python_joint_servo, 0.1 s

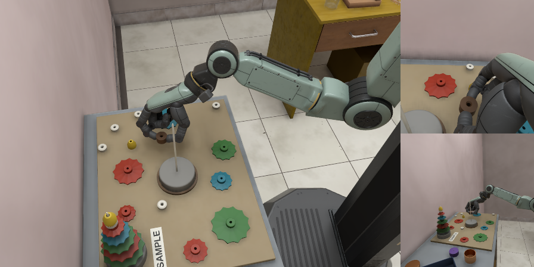R joints 14 2 106 20 -68 9, 606 -13 64, 12 41 -91, 96 -26 1, 10, tips 23 35 128, 24 76 130, 8 53 78, -13 50 70. Torso joints 757. Camera 518 529 782, -1 -62 -79, -100 2 0
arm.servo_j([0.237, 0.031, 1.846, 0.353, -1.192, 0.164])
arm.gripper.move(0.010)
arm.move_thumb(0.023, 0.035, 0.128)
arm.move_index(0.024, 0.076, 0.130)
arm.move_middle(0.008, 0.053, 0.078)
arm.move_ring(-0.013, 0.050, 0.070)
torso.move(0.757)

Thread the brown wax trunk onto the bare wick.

arm.servo_j([0.212, 0.017, 2.007, 0.285, -1.307, 0.292])
arm.gripper.move(0.000)
arm.move_thumb(0.023, 0.041, 0.126)
arm.move_index(0.025, 0.067, 0.127)
arm.move_middle(0.008, 0.053, 0.077)
arm.move_ring(-0.013, 0.050, 0.068)
